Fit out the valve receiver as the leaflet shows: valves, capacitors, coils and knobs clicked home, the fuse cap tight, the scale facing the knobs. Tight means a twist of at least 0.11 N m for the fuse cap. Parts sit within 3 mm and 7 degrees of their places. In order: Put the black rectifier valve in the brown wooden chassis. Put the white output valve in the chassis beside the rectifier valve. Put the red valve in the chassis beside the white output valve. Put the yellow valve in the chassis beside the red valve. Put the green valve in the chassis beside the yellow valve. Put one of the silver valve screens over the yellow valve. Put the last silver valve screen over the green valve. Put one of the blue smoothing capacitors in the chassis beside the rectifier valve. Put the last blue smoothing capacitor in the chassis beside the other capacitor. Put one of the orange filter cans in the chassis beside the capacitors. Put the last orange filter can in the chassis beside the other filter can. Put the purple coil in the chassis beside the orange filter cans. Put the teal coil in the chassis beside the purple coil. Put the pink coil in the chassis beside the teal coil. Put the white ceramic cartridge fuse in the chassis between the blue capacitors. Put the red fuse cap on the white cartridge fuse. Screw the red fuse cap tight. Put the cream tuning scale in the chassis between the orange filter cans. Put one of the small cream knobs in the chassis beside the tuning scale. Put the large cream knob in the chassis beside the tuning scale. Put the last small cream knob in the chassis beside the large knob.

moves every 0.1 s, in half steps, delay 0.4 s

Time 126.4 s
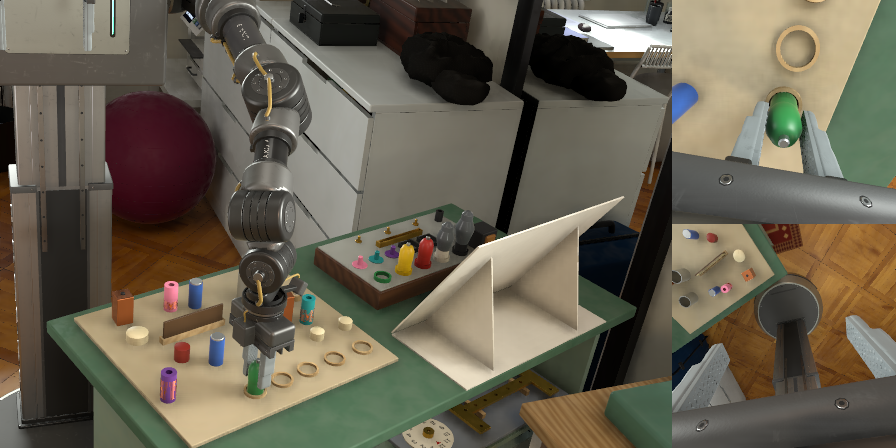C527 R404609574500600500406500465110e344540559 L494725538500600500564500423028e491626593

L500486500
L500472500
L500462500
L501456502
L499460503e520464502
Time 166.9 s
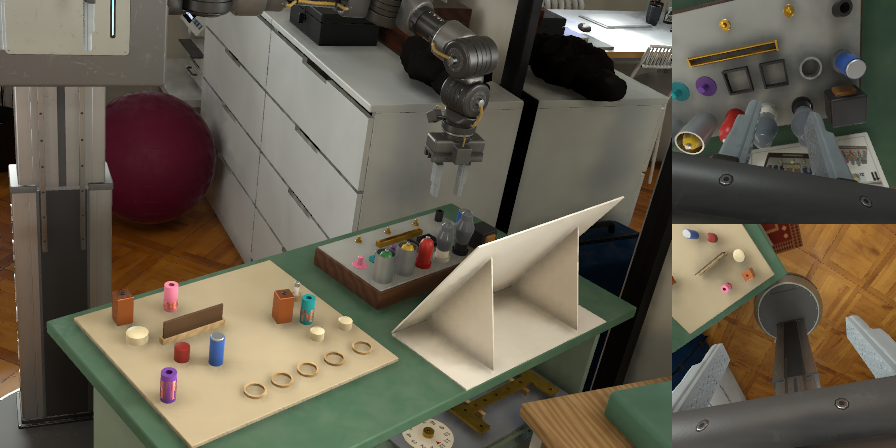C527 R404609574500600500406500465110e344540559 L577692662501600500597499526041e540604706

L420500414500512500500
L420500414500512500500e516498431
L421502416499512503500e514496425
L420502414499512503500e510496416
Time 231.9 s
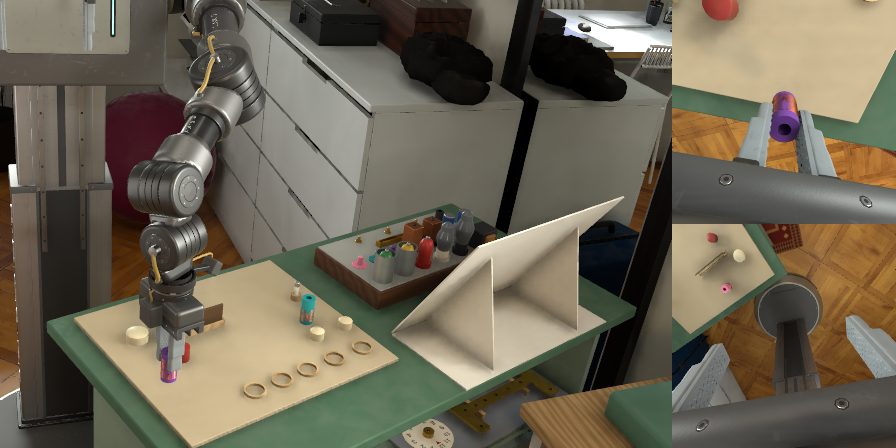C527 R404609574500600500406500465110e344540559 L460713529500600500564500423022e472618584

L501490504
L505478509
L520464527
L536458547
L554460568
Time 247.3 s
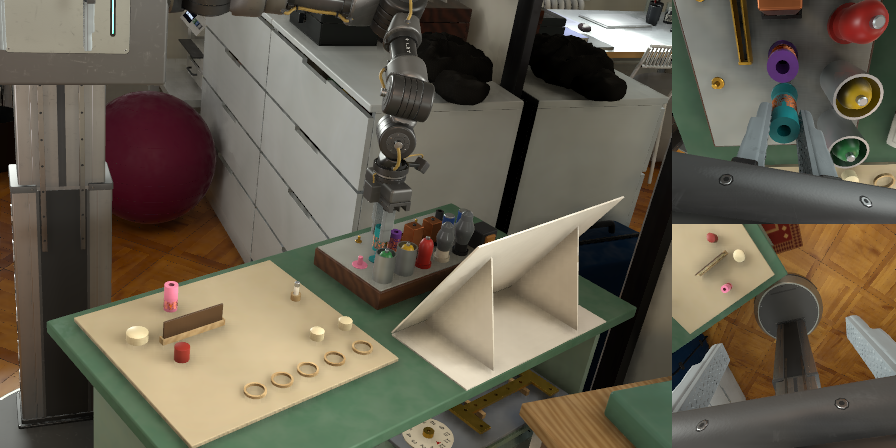C527 R404609574500600500406500465110e344540559 L548709642502600501542500409024e543606693

L500522500
L500528500
L500532500
L500538500
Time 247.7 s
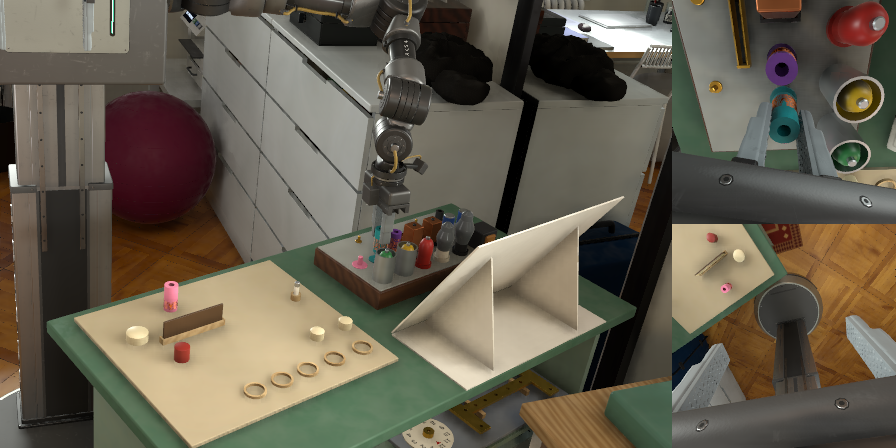C527 R403609574500600500406500465110e344540559 L548710642504600501542499409024e544607692

hold
hold
hold
L503532501
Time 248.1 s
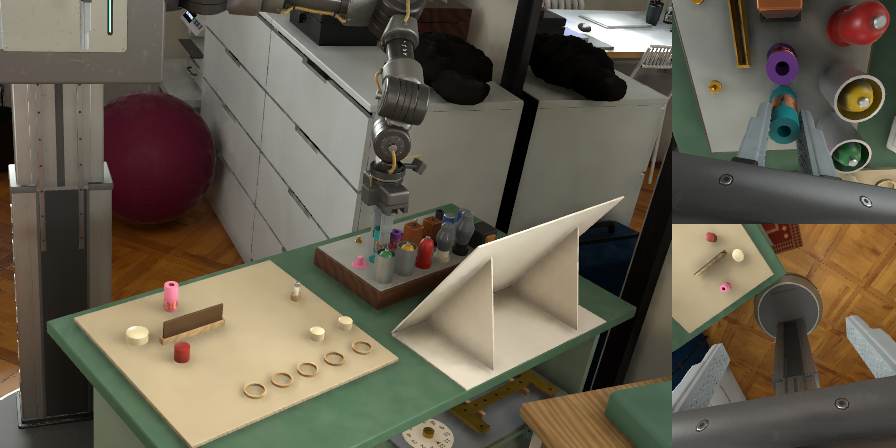C527 R402609574500600500406500465110e344540558 L547710642505600501542499409024e544607691

L503524501
L503512501
L503498501
L501492502
L500488500
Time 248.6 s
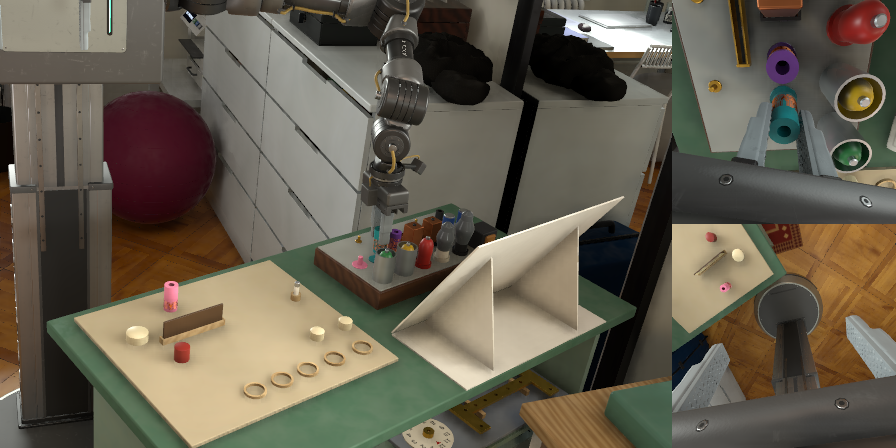C527 R403609574500600500406500465110e344540558 L547710642505600501542499409024e544607692

hold
hold
hold
hold
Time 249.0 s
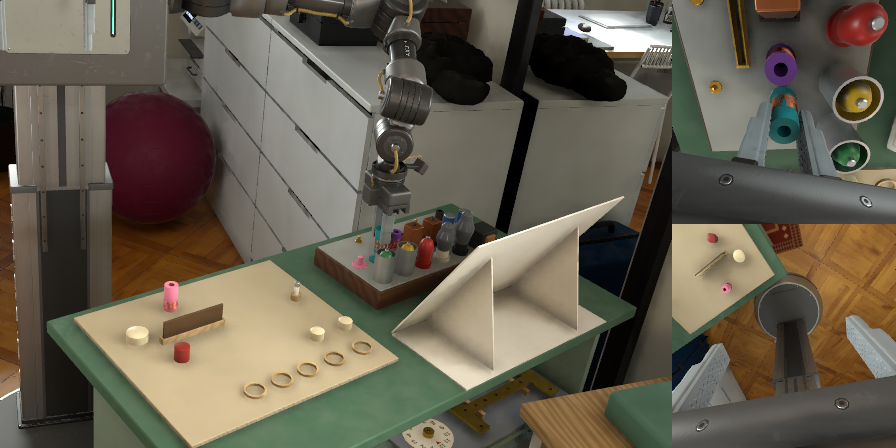C527 R404609574500600500406500466110e344540559 L548710642503600502542500409024e543607693

hold
hold
L498500501
L498502501499500503500
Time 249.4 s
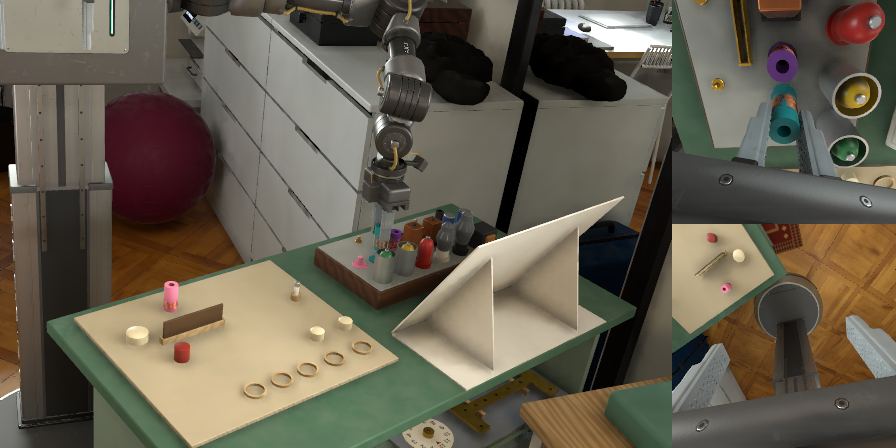C527 R404609574500600500406500465110e344540559 L547709642504600501542500409024e543606693

L500508500
L500512500
L500508500
hold
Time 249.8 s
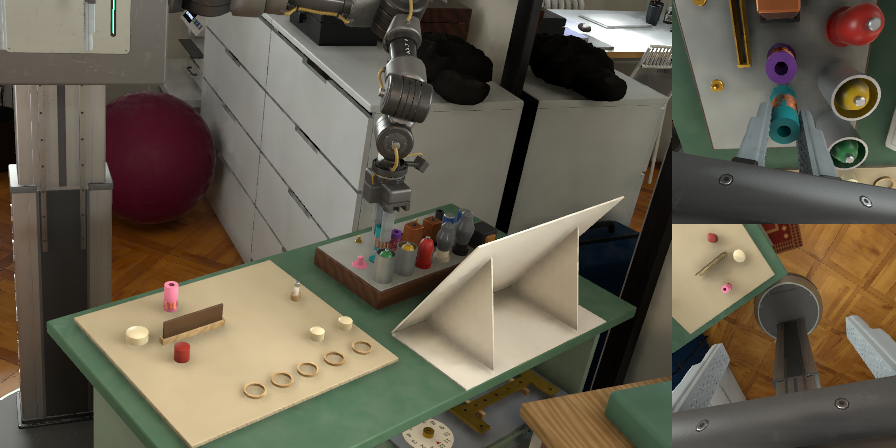C527 R404609574500600500406500465110e344540559 L548709642503600501542500409024e543606693

hold
L500508500
L500514500
L500520500
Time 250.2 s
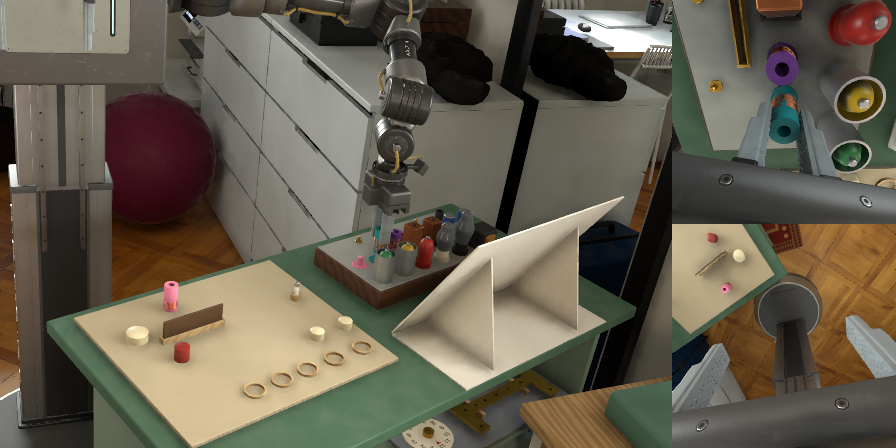C527 R404609574500600500406500465110e344540559 L547710642502600501542500409024e543607692

L500526500
L501532502
L503538501
hold
hold
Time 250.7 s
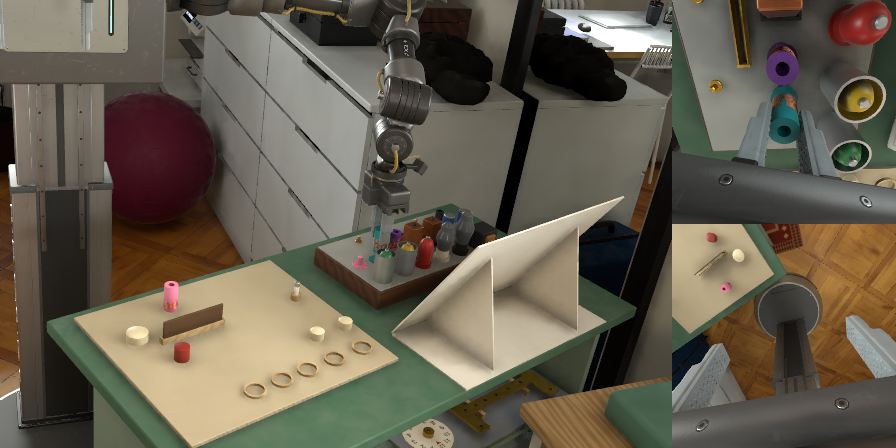C527 R403609574500600500406500465110e344540558 L547710642503600501542499409024e543607692

L503538501
hold
hold
L503532501
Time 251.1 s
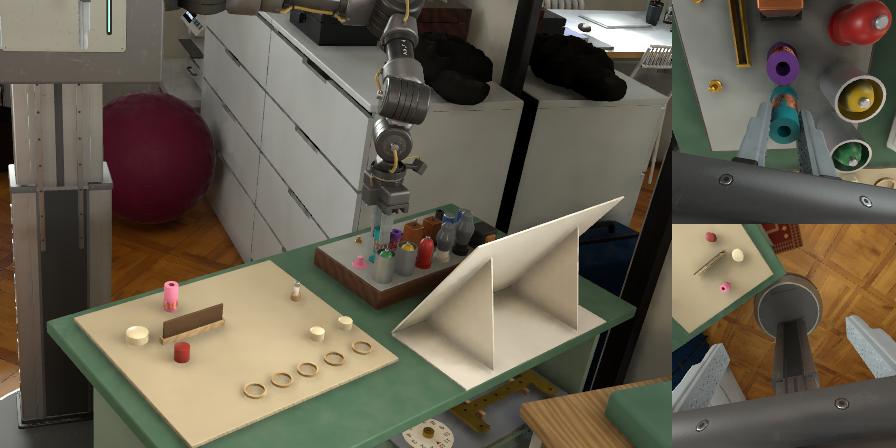C527 R402609574501600500406500465110e344540558 L547710642504600500542499409024e543607692

L503524501
L503512501
L503500501
L500492500
L500488500
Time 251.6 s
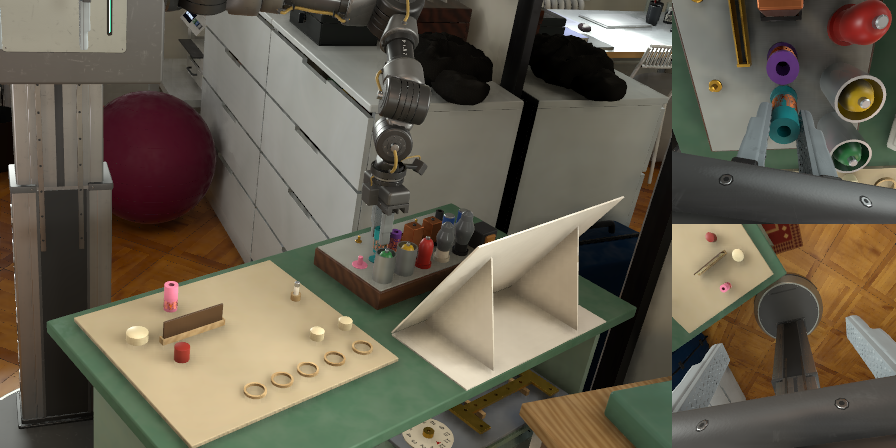C527 R403609574500600500406500465110e344540559 L547710642503600501542499409024e543607692

hold
hold
hold
hold
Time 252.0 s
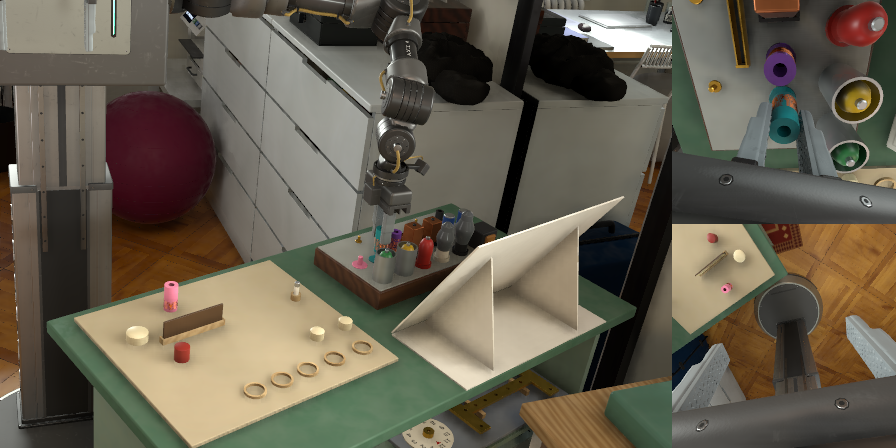C527 R404609574500600500406500466110e344540559 L548709642502600501542500409024e543607693

hold
hold
L498500501
L498502501
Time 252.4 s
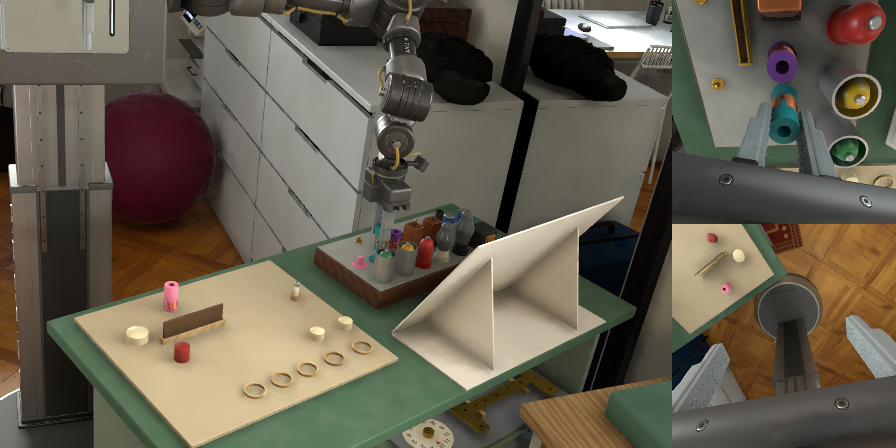C527 R404609574500600500406500465110e344540559 L548709642502600501542500409024e543606693

L498508501
L500512500
L500514500
L500514500
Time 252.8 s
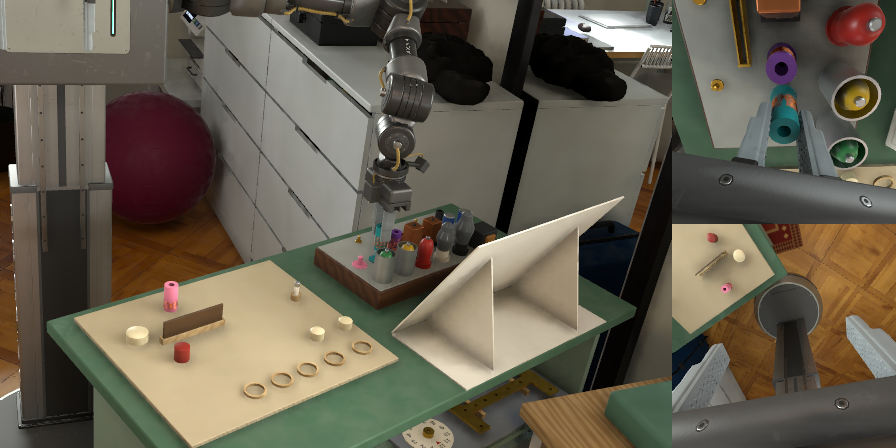C527 R404609574500600500406500465110e344540559 L548709642502600501542500409024e543606693

L500520500
L500526500
L500532500
L500538500
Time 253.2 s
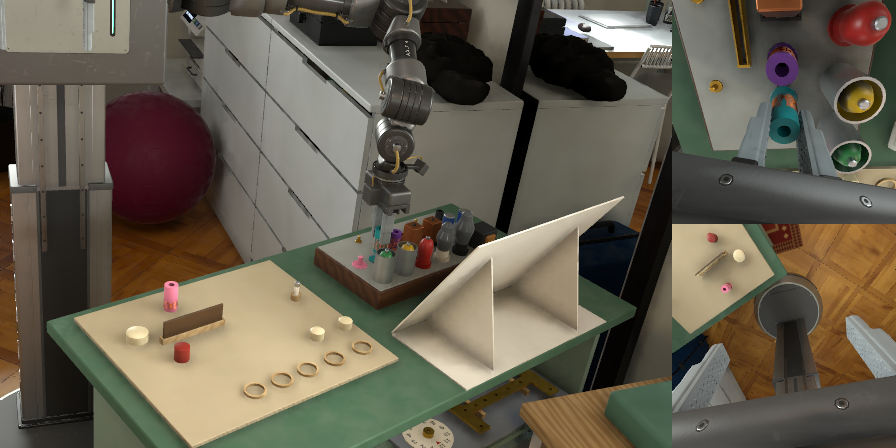C527 R404609574500600500406500465110e344540559 L548710642503600501542500409024e543607692

hold
hold
hold
L503532501
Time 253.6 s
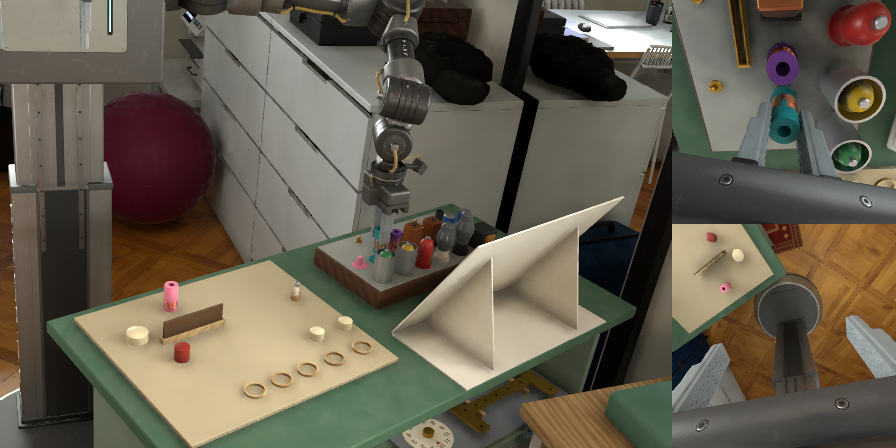C527 R402609574500600500406500465110e344540558 L547710642504600501542499409024e543607692

L501524502
L501512502
L500500500
L500492500
L500488500
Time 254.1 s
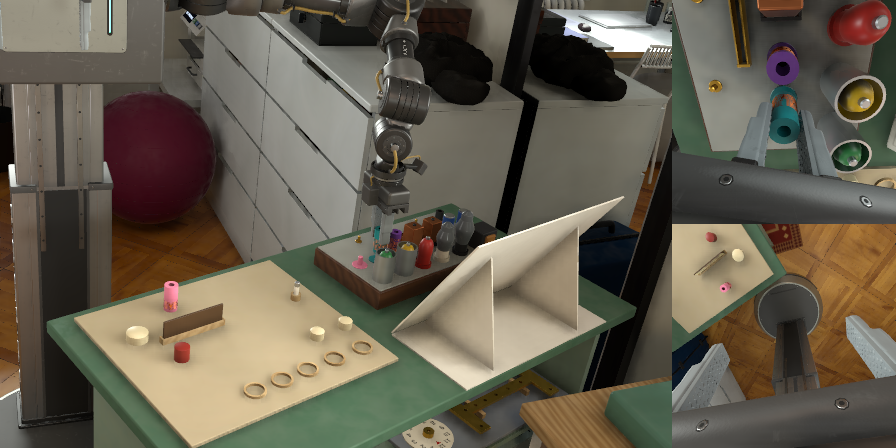C527 R403609574500600500406500465110e344540559 L547710642503600501542499409024e543607692

hold
hold
hold
hold
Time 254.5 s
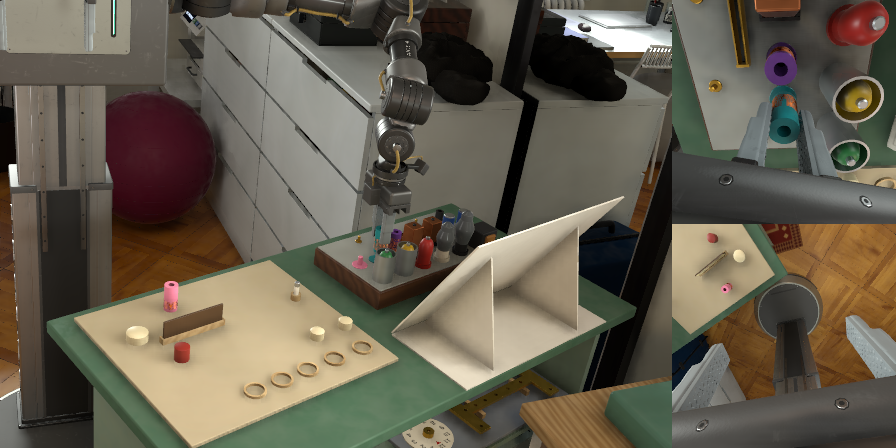C527 R404609574500600500406500466110e344540559 L548709642502600501542500409024e543607693

hold
L500500500
hold
L498500501
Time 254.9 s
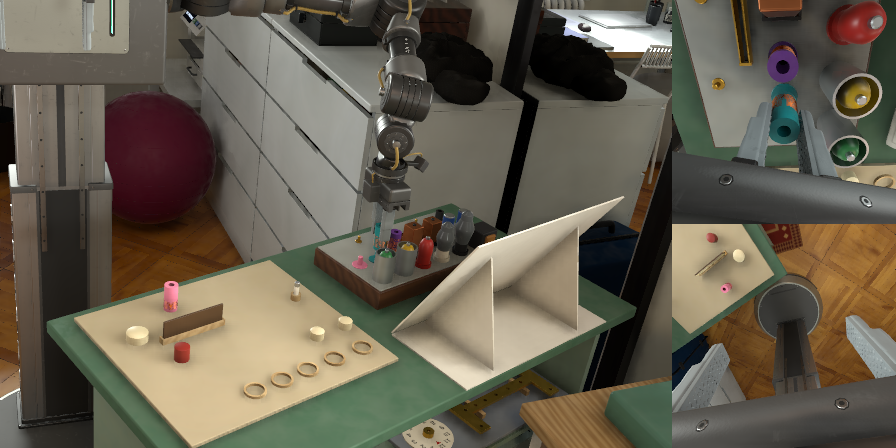C527 R404609574500600500406500465110e344540559 L547709642502600501542500409024e543607693

L500504500
L500508500
L500510500
L500508500
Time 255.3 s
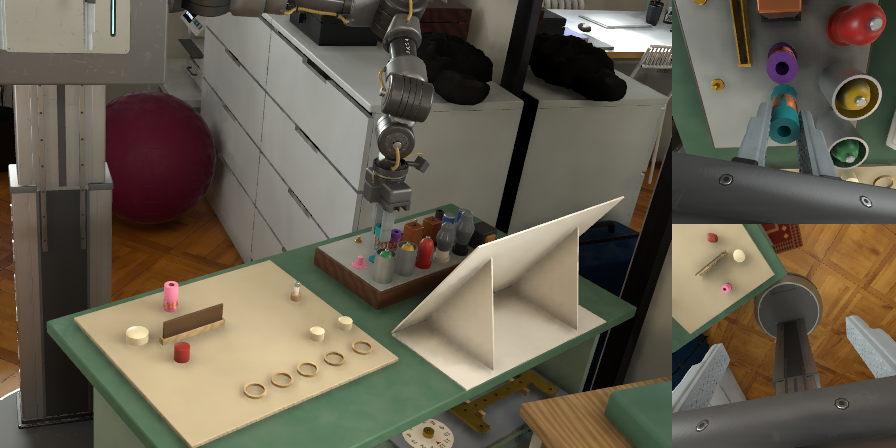C527 R404609574500600500406500465110e344540559 L547709642502600501542500409024e543607693

hold
L500502500498500501500
hold
L500502500
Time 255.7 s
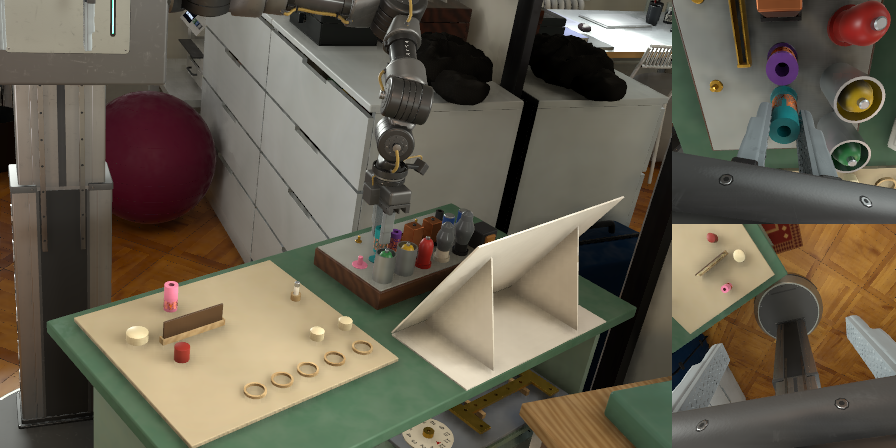C527 R404609574500600500406500465110e344540559 L548710642502600501542500409024e543607693

hold
L500504500
L500510500
L500516500
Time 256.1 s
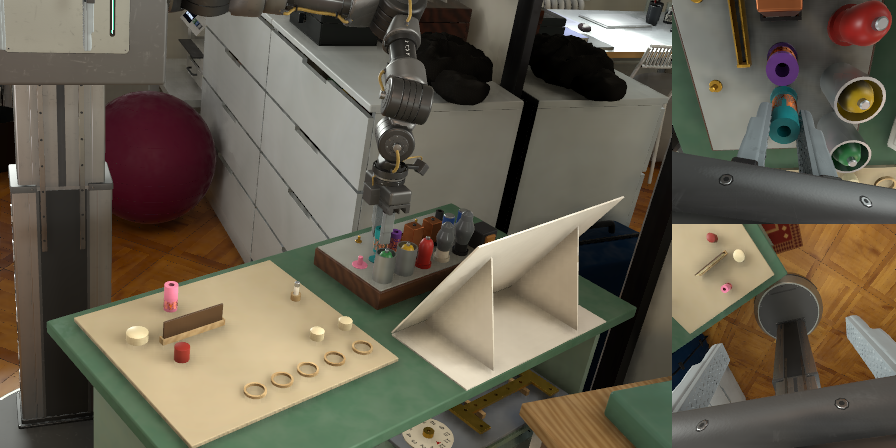C527 R404609574500600500406500465110e344540559 L548710642502600500542499409024e543607693

L500522500
L500530500
L500536500
L500538500
hold
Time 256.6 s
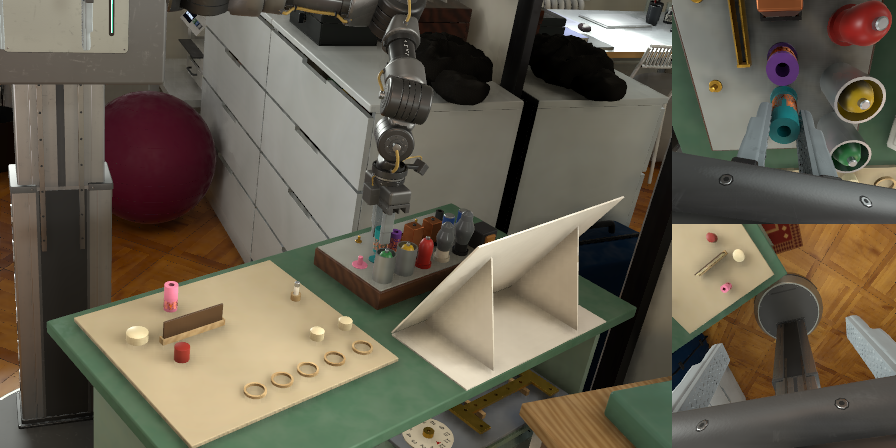C527 R403609574500600500406500465110e344540558 L547710642503600500542499409024e543607693

hold
L502532499
L502524499
L500512500
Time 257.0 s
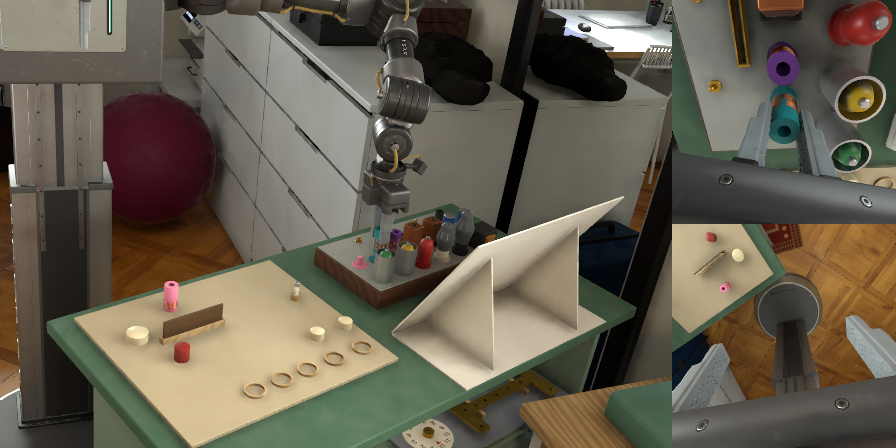C527 R402609574501600500406500465110e344540558 L547710642504600500542498409024e543607693

L500500500
L500492500
L500488500
hold
hold
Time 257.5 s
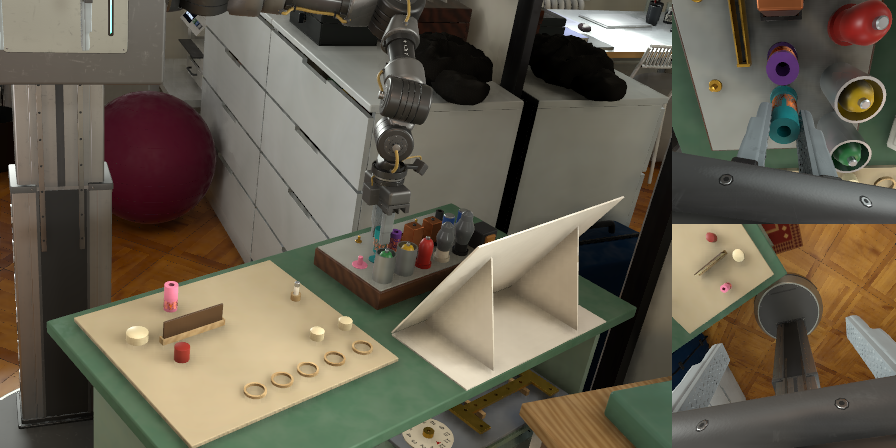C527 R404609574500600500406500465110e344540559 L547710642502600500542499409024e543607693

hold
hold
hold
L500500500
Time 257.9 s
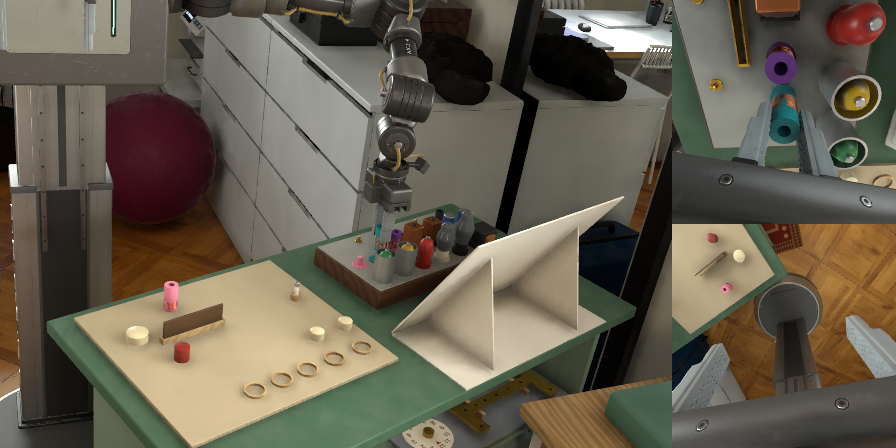C527 R404609574500600500406500466110e344540559 L547709642502600500542499409024e543607694

hold
L500500500501500502500
L500504500499500504500
L500508500
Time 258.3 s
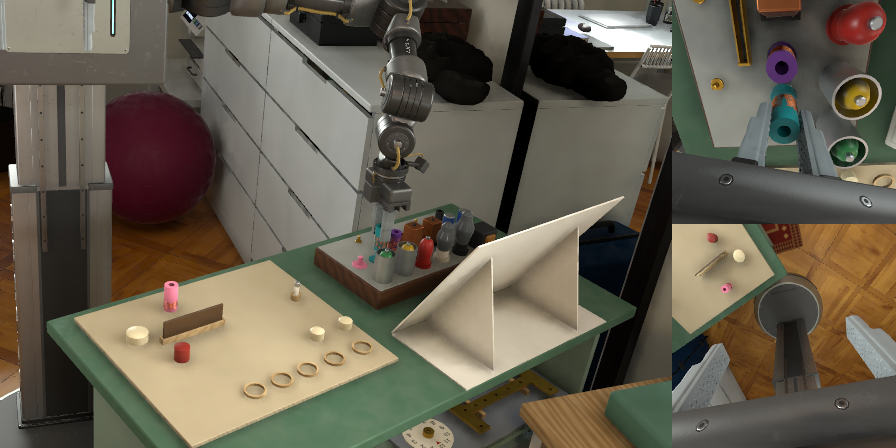C527 R404609574500600500406500465110e344540559 L548709642502600500542499409024e543607694

L500510500
L500508500
hold
hold
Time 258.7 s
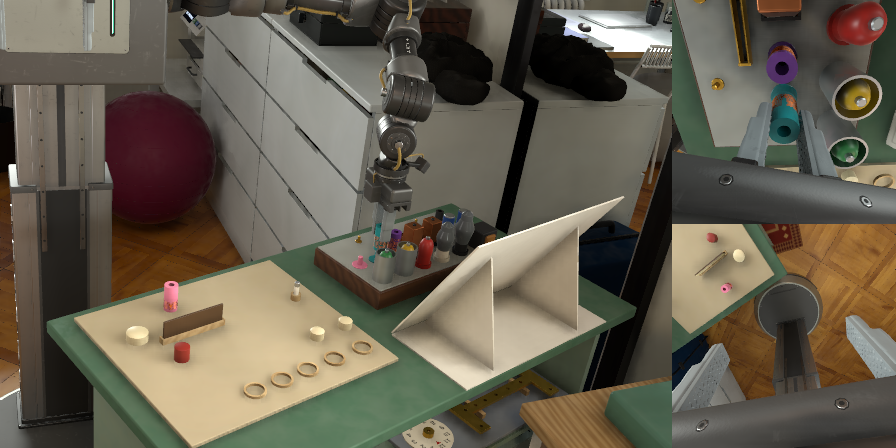C527 R404609574500600500406500465110e344540559 L548709642500600500542500409024e543607694

hold
hold
L500508500
L500514500
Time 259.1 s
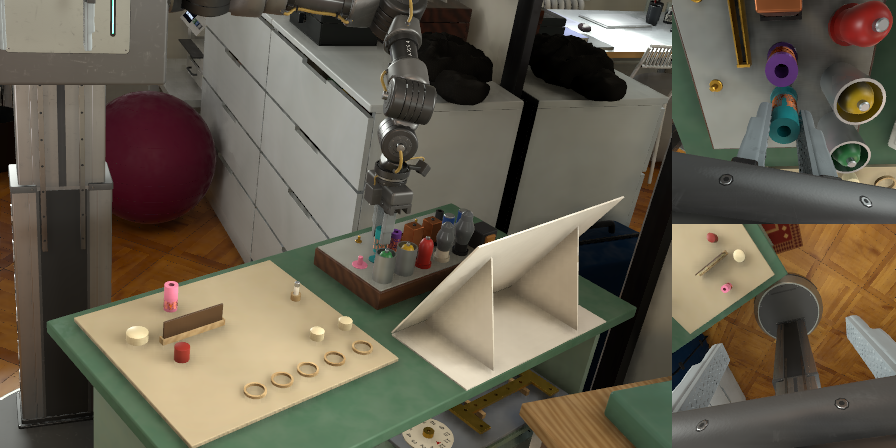C527 R404609574500600500406500465110e344540559 L548710642500600500542500409024e543607693

L500520500
L500526500
L500532500
L500538500
hold
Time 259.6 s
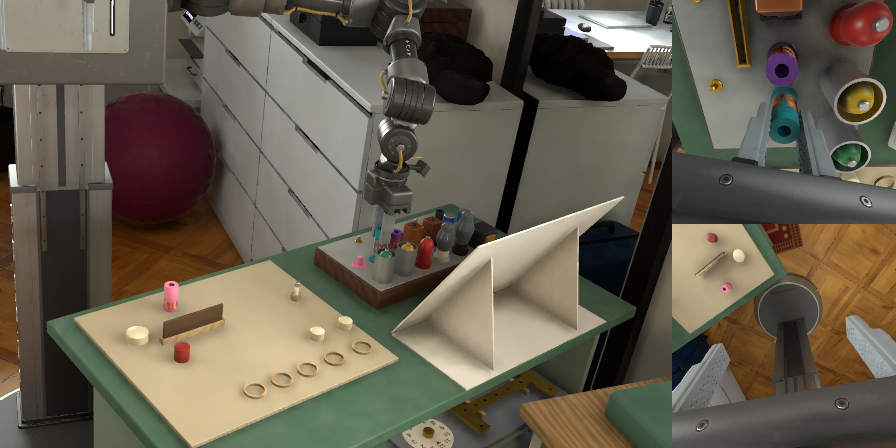C527 R403609574500600500406500465110e344540559 L548710642500600500542500409024e543607693

hold
hold
L502532499
L502526499
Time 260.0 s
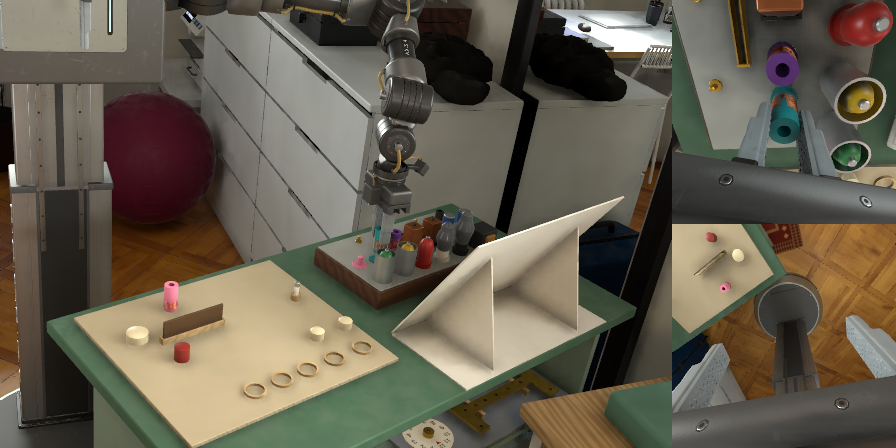C527 R402609574501600500406500465110e344540558 L547710642501600499542499409024e543607693

L502514499
L500502500
L500496500
L500492500
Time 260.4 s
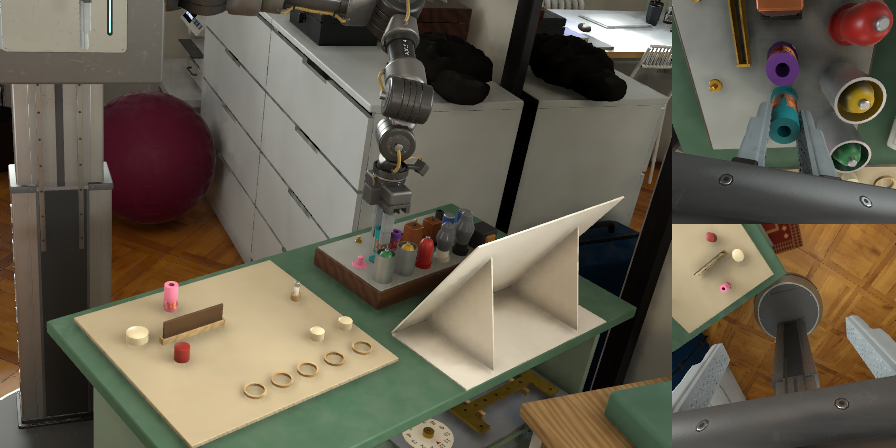C527 R403609574500600500406500465110e344540558 L547710642501600500542499409024e543607693

L496492499499500503500
L493494498498500505500
L495498498498500505500
hold
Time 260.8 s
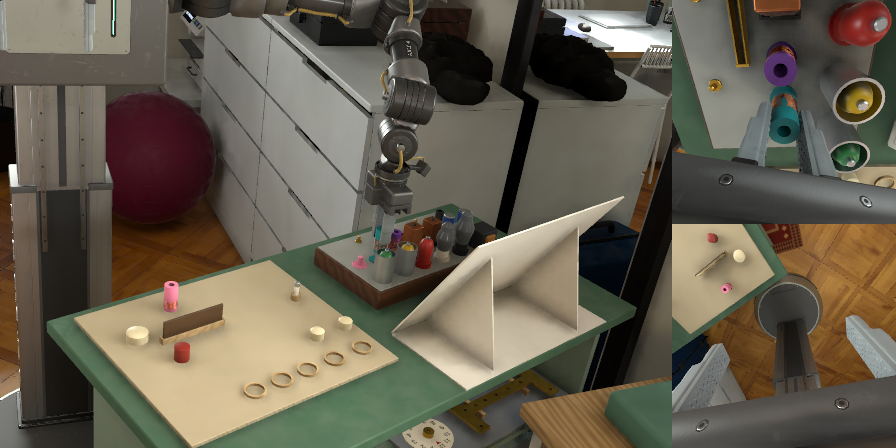C527 R404609574500600500406500466110e344540559 L548710642500600500542500409024e543607693

hold
hold
hold
L498502501
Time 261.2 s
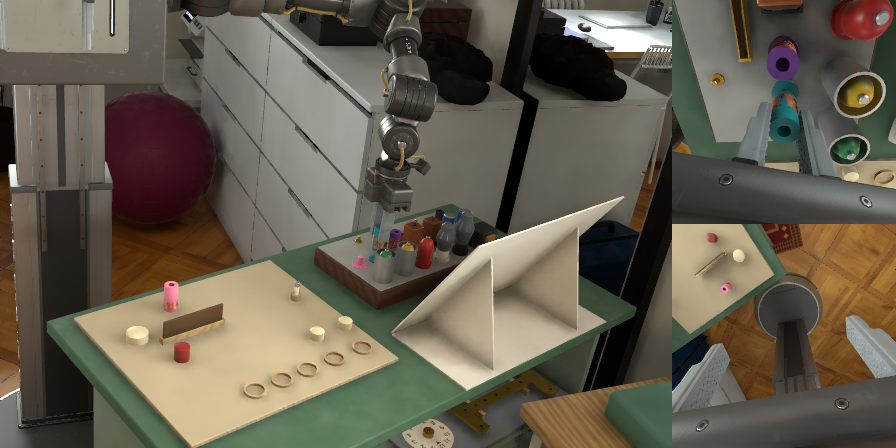C527 R404609574500600500406500465110e344540559 L547709642497600499542500409024e543607694

L498504501
L500510500
L500514500
hold
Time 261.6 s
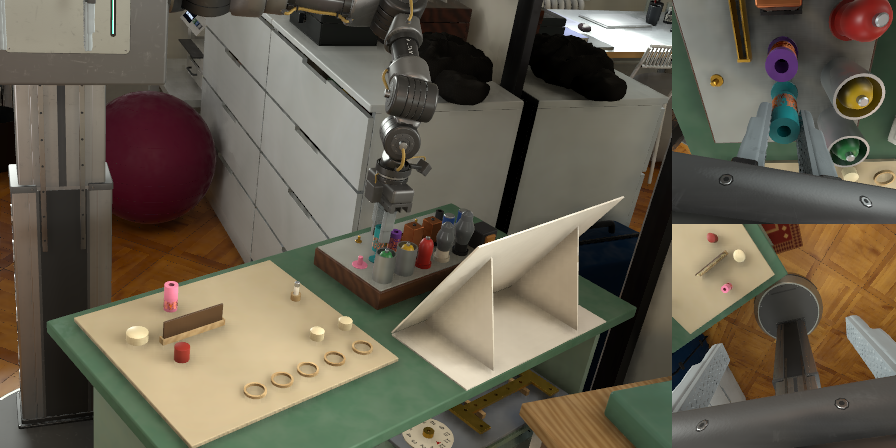C527 R404609574500600500406500465110e344540559 L547709642497600499542500409024e543607694

L500504500499500498500
hold
hold
hold
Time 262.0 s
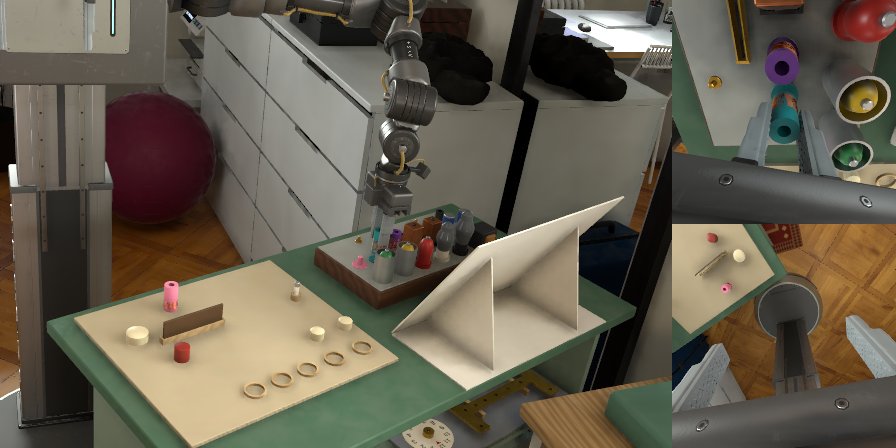C527 R404609574500600500406500465110e344540559 L547712642497600499542500409024e543607693

L500504500
L500510500
L500514500
L498514501
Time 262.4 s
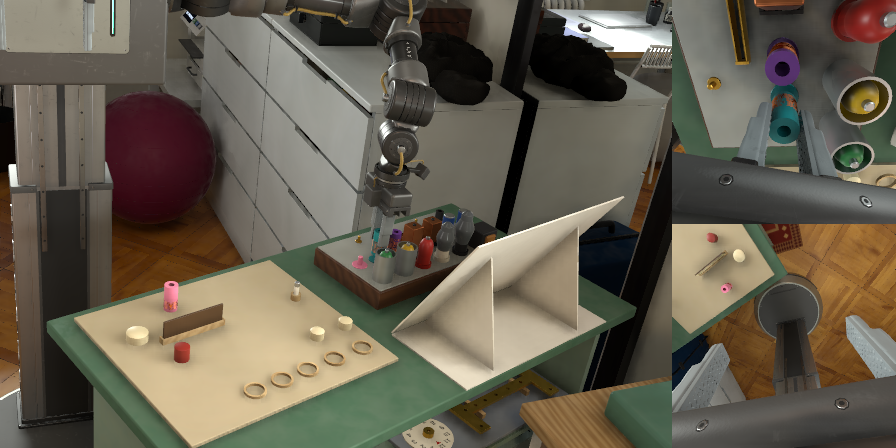C527 R404609574500600500406500465110e344540559 L547712642498600498542500409024e543607693

L498514501
L500512500
L500510500
L500508500
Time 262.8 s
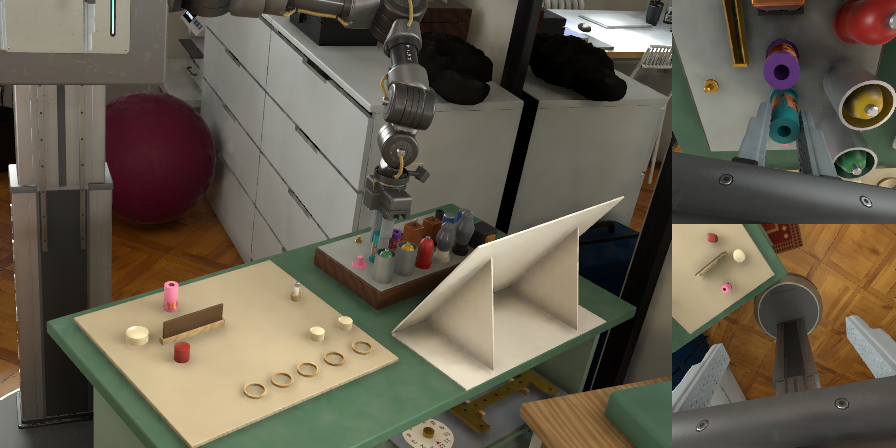C527 R404609574500600500406500465110e344540559 L547714642497600498542500409024e543608692

L500504500
L500498500
hold
hold
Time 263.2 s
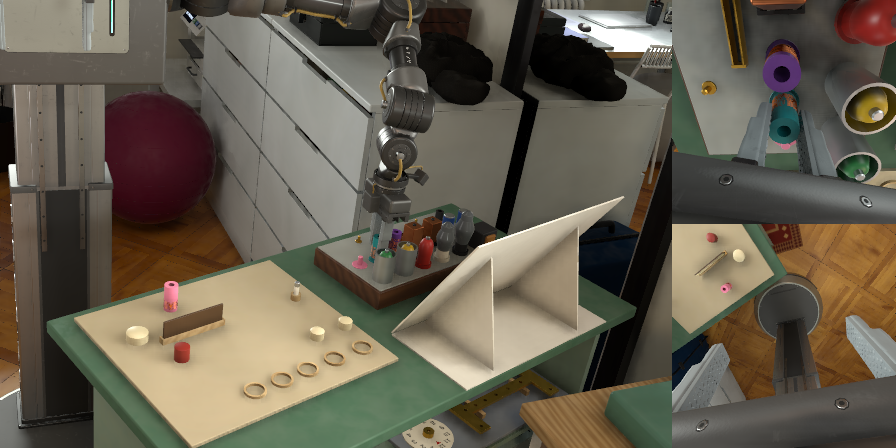C527 R403609574500600500406500465110e344540559 L547715642498600498542500409024e543608692

hold
L498498501500500500514
L500498500500500500512
hold
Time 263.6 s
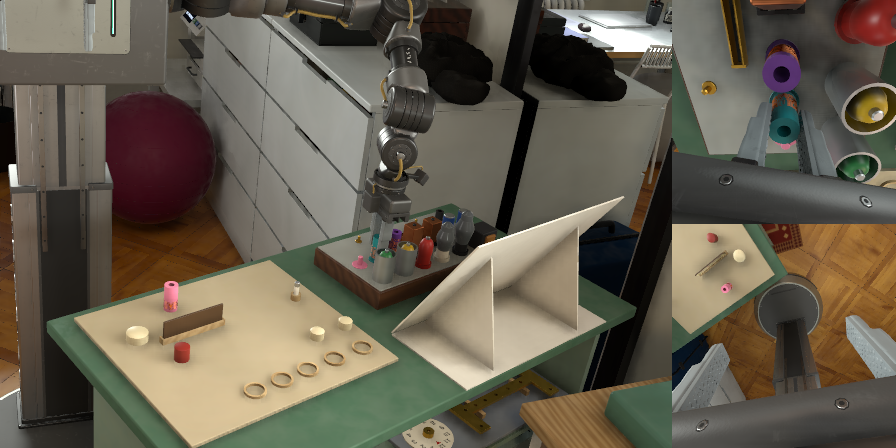C527 R404609574500600500406500465110e344540559 L547715642498600498542500409024e543608692

hold
L498494501502500499500
L500482500503500497500
L499464496502500495500
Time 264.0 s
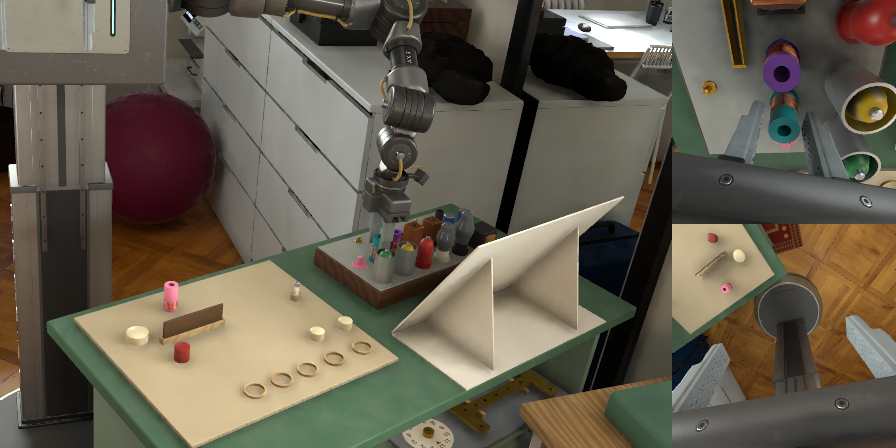C527 R404609574500600500406500465110e344540559 L547715642498600498542500409035e543608692

L494446494
L481438481
L465442461500502500500
L448458442500506500505
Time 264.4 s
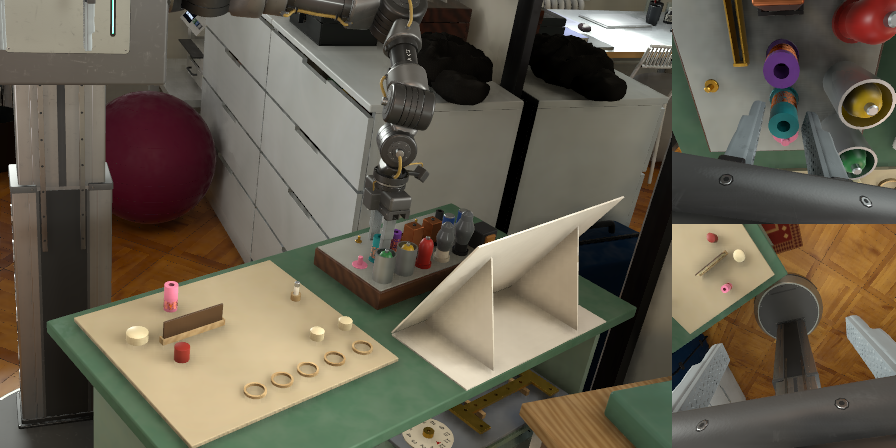C527 R404609574500600500406500465110e344540559 L547711642499600500542500409036e543607693

L434476428500510500500
L421490422503512501500e511506411
L415498422501510502500
L412500425500510500500
